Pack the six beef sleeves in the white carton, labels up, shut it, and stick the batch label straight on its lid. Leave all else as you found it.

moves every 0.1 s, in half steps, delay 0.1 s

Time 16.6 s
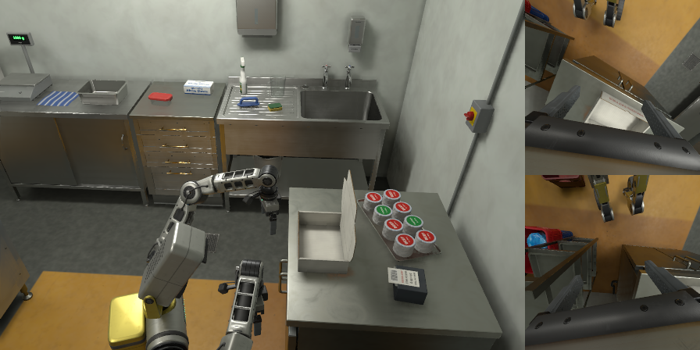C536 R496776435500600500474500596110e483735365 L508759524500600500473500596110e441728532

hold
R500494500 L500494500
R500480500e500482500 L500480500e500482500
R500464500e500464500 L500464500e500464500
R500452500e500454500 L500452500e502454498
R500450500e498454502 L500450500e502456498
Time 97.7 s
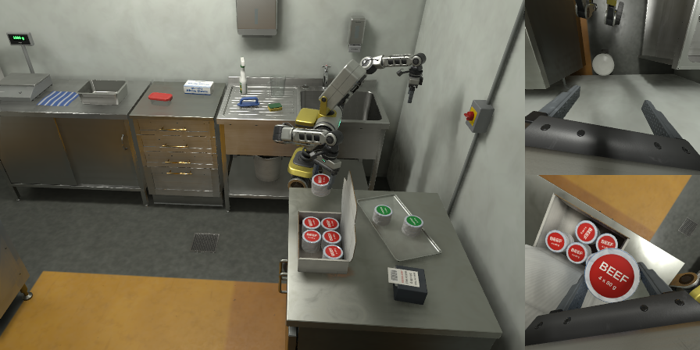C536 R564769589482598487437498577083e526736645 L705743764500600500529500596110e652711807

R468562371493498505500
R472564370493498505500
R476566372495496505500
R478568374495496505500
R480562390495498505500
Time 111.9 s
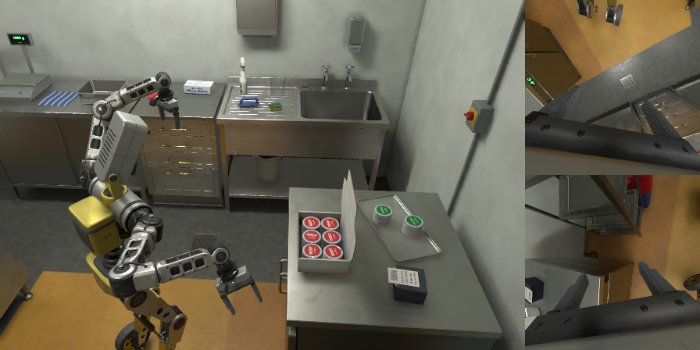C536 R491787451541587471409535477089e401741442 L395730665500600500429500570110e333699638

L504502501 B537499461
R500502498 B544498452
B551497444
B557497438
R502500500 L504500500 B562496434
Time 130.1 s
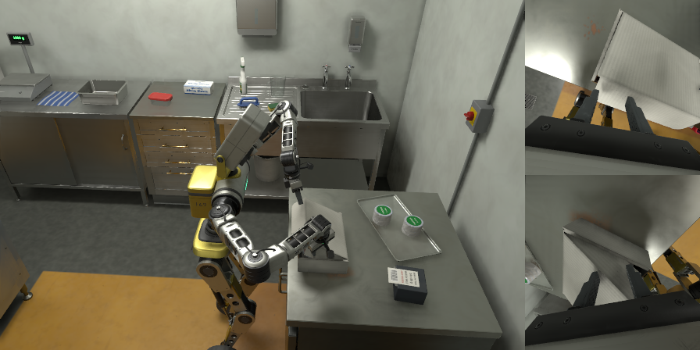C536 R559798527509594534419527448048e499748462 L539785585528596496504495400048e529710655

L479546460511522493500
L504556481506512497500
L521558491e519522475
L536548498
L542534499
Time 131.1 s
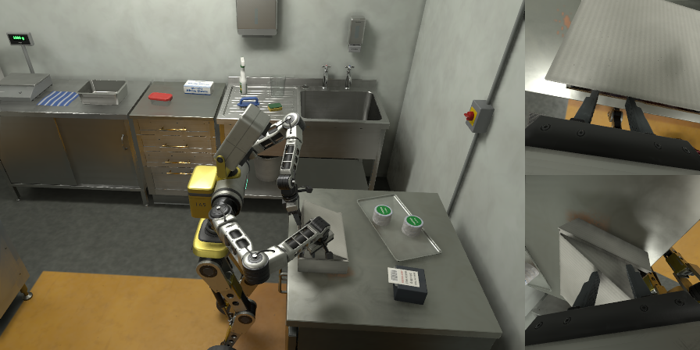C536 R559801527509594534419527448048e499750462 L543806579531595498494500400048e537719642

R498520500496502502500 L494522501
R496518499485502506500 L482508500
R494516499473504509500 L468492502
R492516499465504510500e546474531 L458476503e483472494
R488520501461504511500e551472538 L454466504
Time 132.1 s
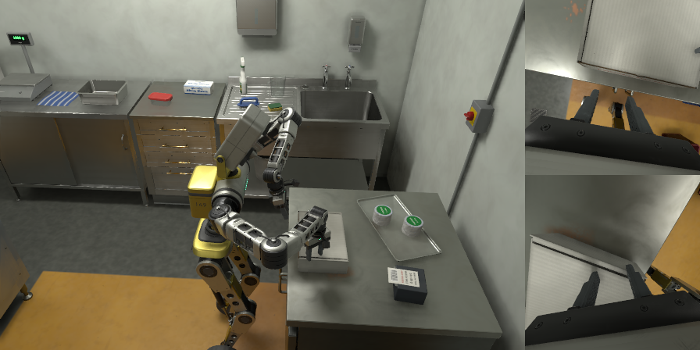C536 R555810528500600494415497447048e514744473 L528795580531595498494500400048e531710642

hold
L500500500
hold
R496502502500498502476 L502500504
R496480502500496502500 L517494526
R500454500496492500500 L533486554
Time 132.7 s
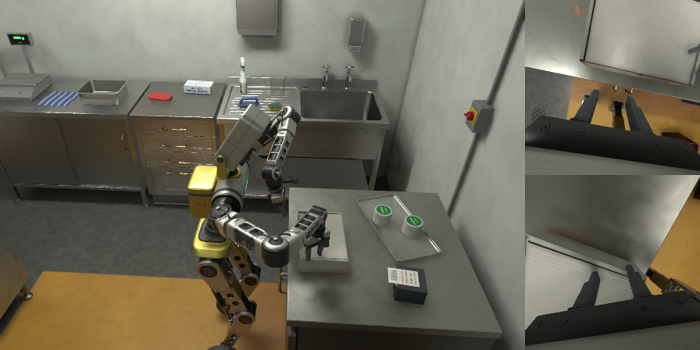C536 R554810529499600493416495447024e515743474 L527793580531595498493500400048e530710645

R501446492484472504500 L551476584e482510613
R502458484473452507500 L560470608e465518639
R513476476467440510500 L561466617e452532647
R526488469467436510500 L557464620e441544638
R540496463467434508500 L553458618e429550626
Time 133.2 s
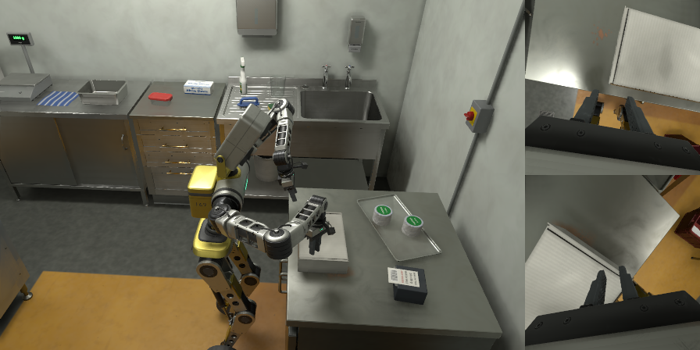C536 R556800525500596473441478422024e518737480 L541786606531595498494500400048e520717680

R549500460468432506500 L549452617e425554608
R561502458468432504500 L547446617e426554588
R573504457470432502500 L544446611e436548566
R583506455470432500500 L535454590
R589506457467432496500 L526466565
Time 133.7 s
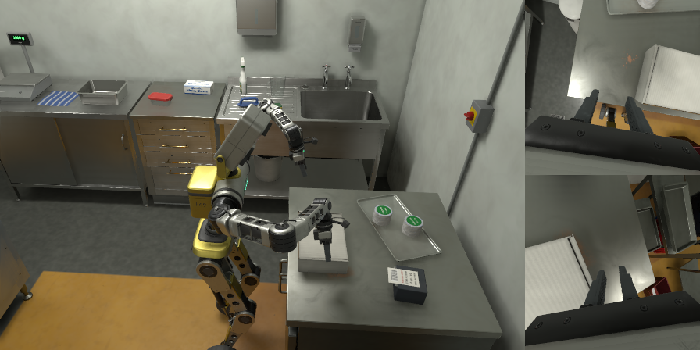C536 R572800514520585452495452412024e521737483 L553773636531595497493499400048e503731702

R592508462463434493500e505498507 L516480534
R593508470458438489500 L507492511
R592508479456440487500
R591512485452442488500
R594518496450444488500
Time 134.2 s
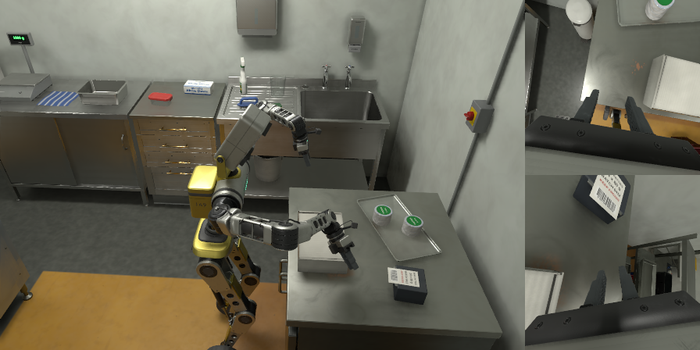C536 R594802506552566446531426440024e523737485 L556770642531595498493500400048e501732703

R596522510450448490500
R583526522459458493500
R564526526471470495500e529526541
R534518518486482498500e517514526
hold
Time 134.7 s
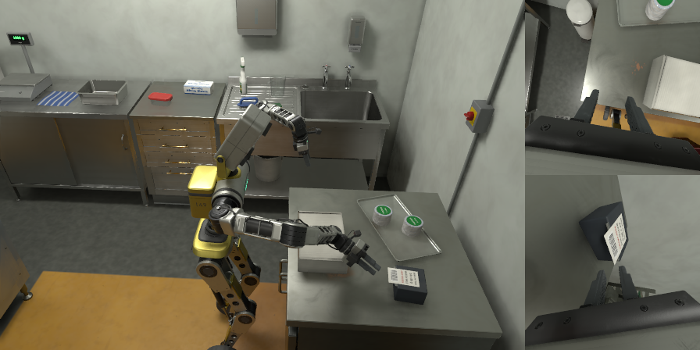C536 R617808509579539452540409491024e531744496 L556770642531595498494500400048e501732703

hold
R500500500
R504502500
R518510498
R532518494
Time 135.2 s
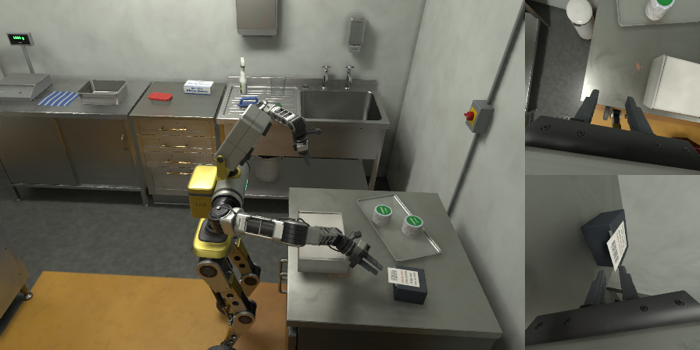C536 R618808509580539453540409492024e531745496 L556770642531595498494500400048e501732703

R537516493
R537508493
R535502494
R532500496
R518500498
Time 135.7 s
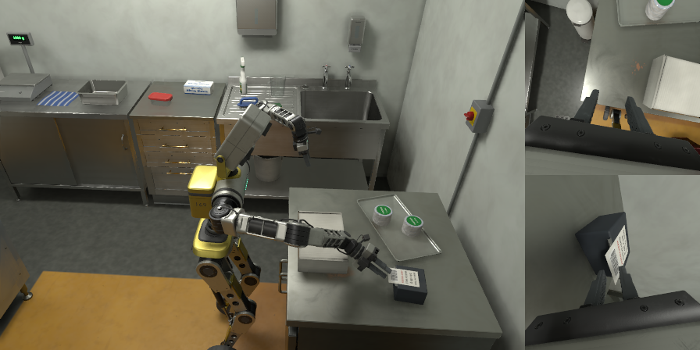C536 R628811507579539453540409492024e534750501 L556770642531595498494500400048e501732703

hold
R500498500500500498500
hold
hold
R500502500500500500476
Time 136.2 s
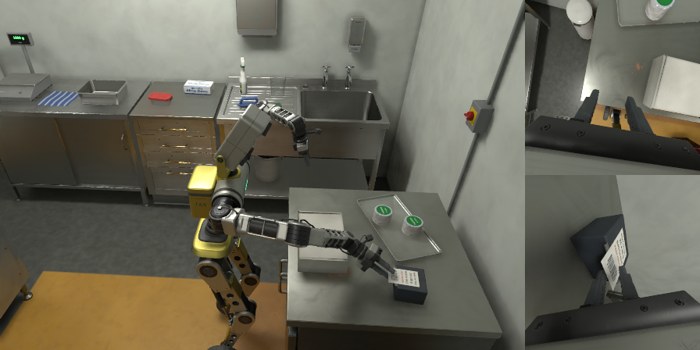C536 R630811507580538453539408492024e534750501 L556770642531595498494500400048e501732703

hold
R500500500
hold
R498514500500500504500
hold
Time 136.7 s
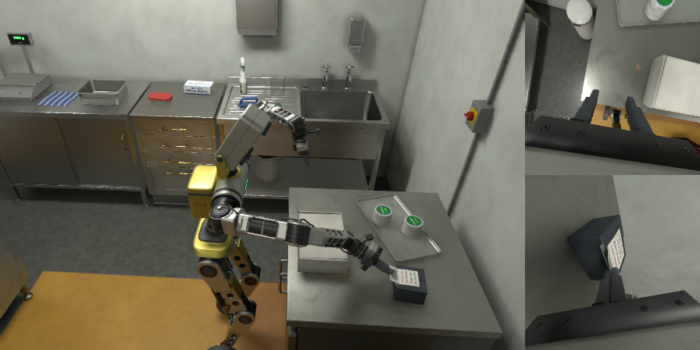C536 R630809507580537453538408492000e534750501 L556770642531595498494500400048e501732703

R498510500
R496494500
R492470501e492486481
R484438504
R478420505
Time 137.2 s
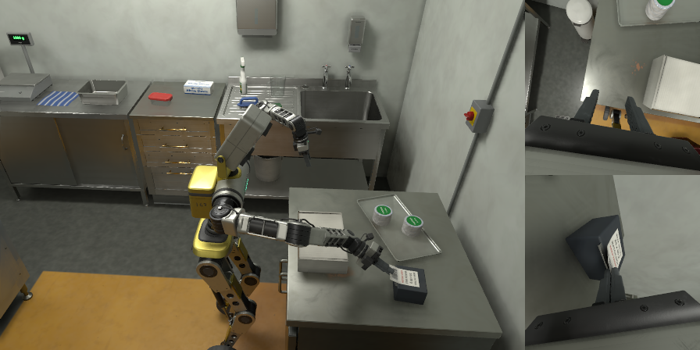C536 R629805507580538453539408492000e532747498 L556770642531595498494500400048e501732703

R475420507500498502500
R467428514502496504500
R452442532507490507500
R436458550510484513500
R424474568513480521500
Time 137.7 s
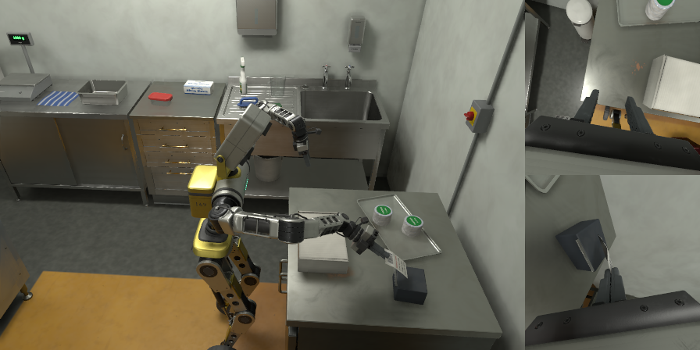C536 R619787513580543459543410492000e525734490 L556770642531595498494500400048e501732703

R417484577511478525500e468458484
R411490581508482531500
R409496582504490534500
R409500582499498528500
R411504579495502521500
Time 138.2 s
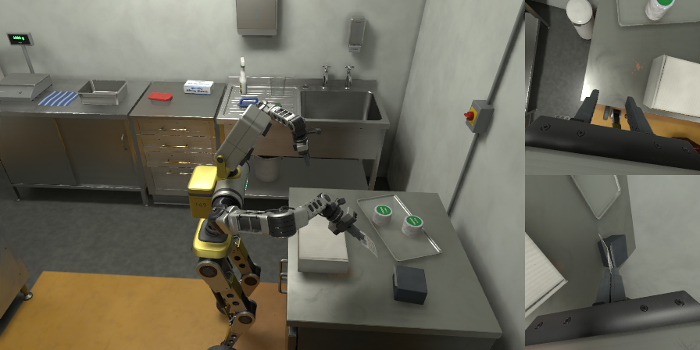C536 R596783533572564474565424493000e520724491 L556770642531595498494500400048e501732703

R413504579493506505500e520468564
R415506579491506491500e524470578
R417510579492504483500e527480587
R421516576494502481500e526490596
R435516564496502484500e515488593
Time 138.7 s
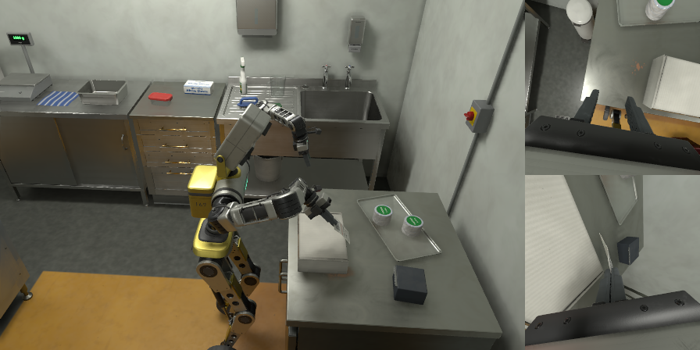C536 R573784554573560467562422496000e526718511 L556770642531595498494500400048e501732703

R452514548497502490500e509492575
R473508526
hold
R500500500
hold
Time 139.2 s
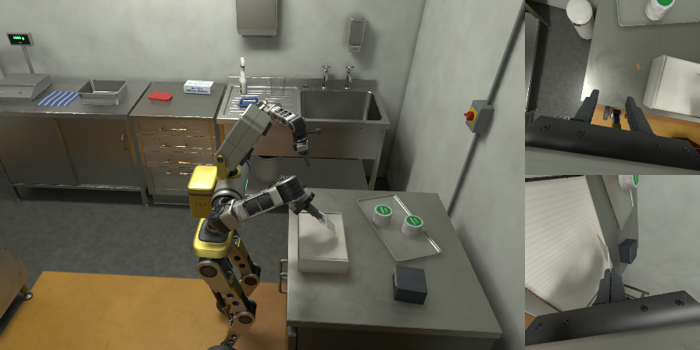C536 R564787562576554465557418497000e527717521 L556770642531595498494500400048e501732703

R500504500
R500522500
R498540500500498500500
R492546499
R484542500
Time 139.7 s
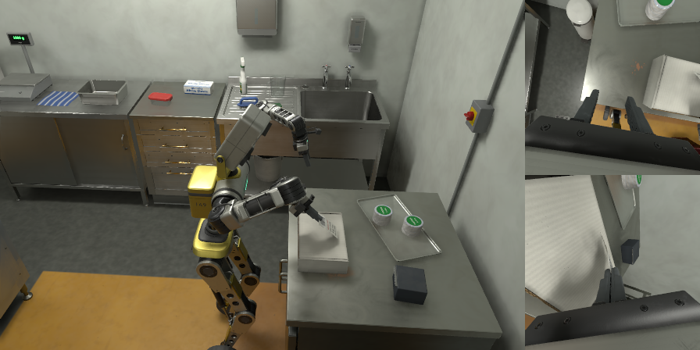C536 R564792562576554465557418497000e530720523 L556770642531595498494500400048e501732703

R478538501
R476538501
R476536501
R478532501
R484530502
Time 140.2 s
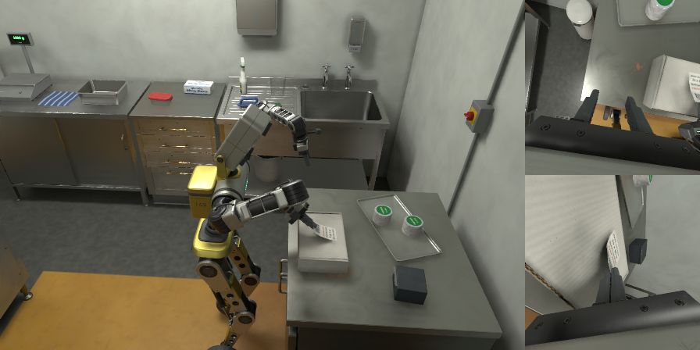C536 R558802562577554466557418498000e533726529 L556770642531595498494500400048e501732703

R490526501
R494516501
hold
hold
hold
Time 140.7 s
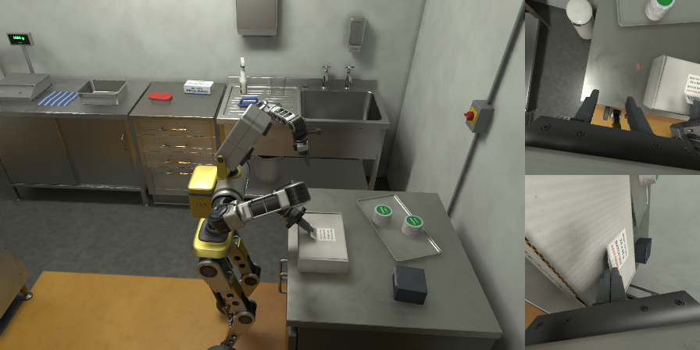C536 R557807562577554465557418498000e534729531 L556770642531595498494500400048e501732703

R500500500500500500500
hold
hold
hold
R498500500500500500510
hold
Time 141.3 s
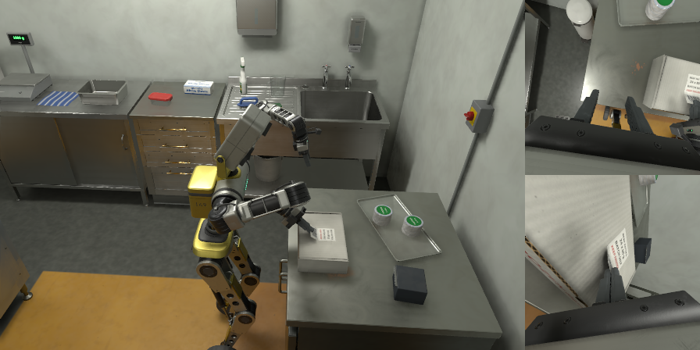C536 R557806562577553465556417497010e534729531 L556770642531595498494500400048e501732703

R498500500
hold
R494496501
R476490501500500502500
R466478502500500504500
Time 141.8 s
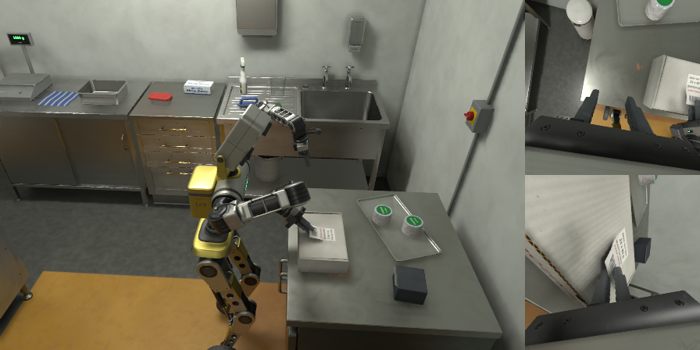C536 R554806562577554465557418497010e534729531 L556770642531595498494500400048e501732703

R480458500501498512500
R516454498504496518500
R562474496510490519500
R596496496516484518500
R608508495518482518500
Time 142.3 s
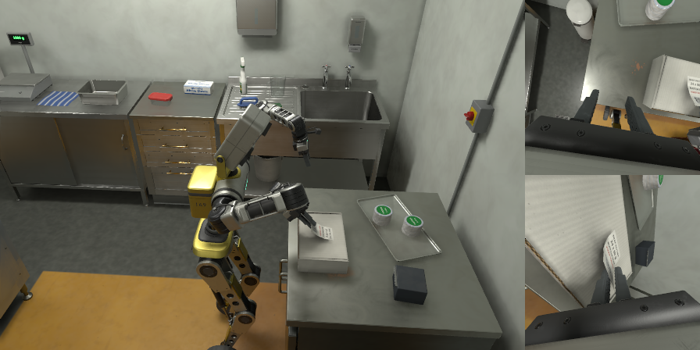C536 R563798562570567475568427496010e530724515 L556770642531595498494500400048e501732703

R598520494518482514500
R570538495511488509500
R540550499507494505500
R518546502
R504532500e507514507
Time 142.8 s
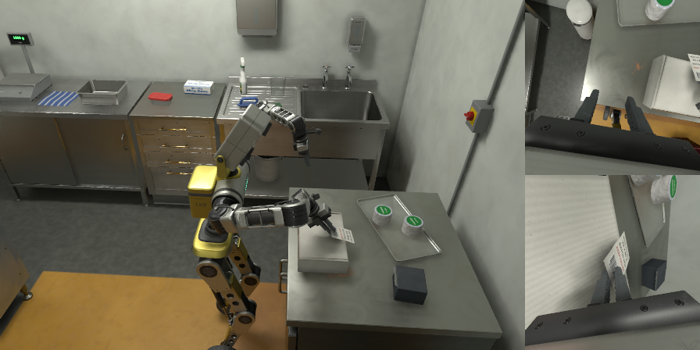C536 R579807561566574487574433496010e532732506 L556770642531595498494500400048e501732703

R500516500500498498497
R498510500500500500495
R500510500500500502504
hold
hold
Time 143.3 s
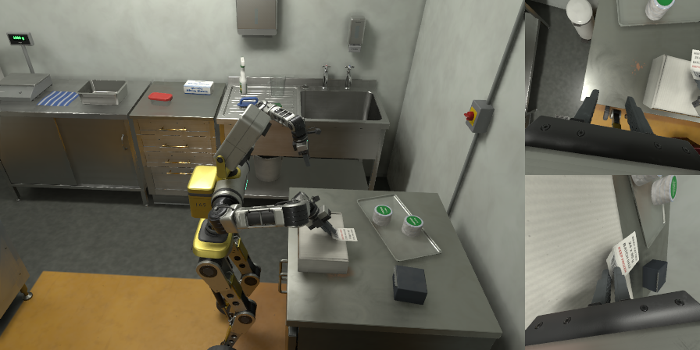C536 R579808562567573488573432496008e532732507 L556770642531595498494500400048e501732703

hold
hold
hold
R498494498
R492480499
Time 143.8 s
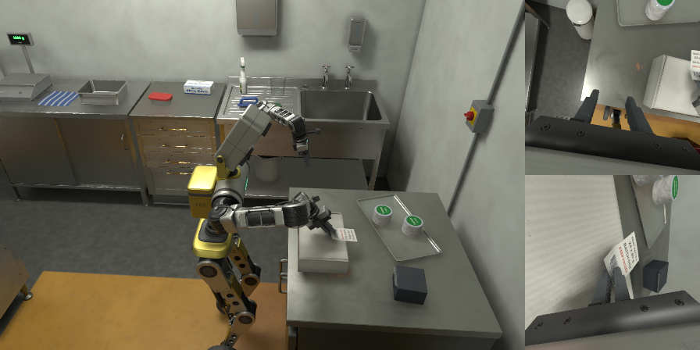C536 R579808562567574488574433496008e532732506 L556770642531595498494500400048e501732703

R466482500
R442494501
R454514502
R482524502
R496520500
